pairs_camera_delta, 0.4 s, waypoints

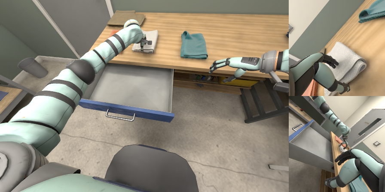R 307 -84 398, -14 34 93, -78 -62 11, 52, tips 13 7 105, 18 71 105, 3 71 105. L -6 -323 632, 9 33 94, -18 93 -31, 59, tips 13 -4 105, 18 -75 106, 4 -75 105. Base. Head 12 46. Camera 1230, -5 -48 -87

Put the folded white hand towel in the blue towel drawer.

R: position x=+0 y=+0 z=+0 grip=+1 thumb thumb_x=+0 thumb_y=+0 thumb_z=+0 index index_x=+0 index_y=+0 index_z=+0 middle middle_x=+0 middle_y=+0 middle_z=+0 | L: position x=+0 y=+7 z=+12 rotation rx=+0.0 ry=+0.4 rz=+0.2 grip=-1 thumb thumb_x=+0 thumb_y=+0 thumb_z=+0 index index_x=+0 index_y=+0 index_z=+0 middle middle_x=+0 middle_y=+0 middle_z=+0 | base forward=+0 left=+0 turn_left=+0.0
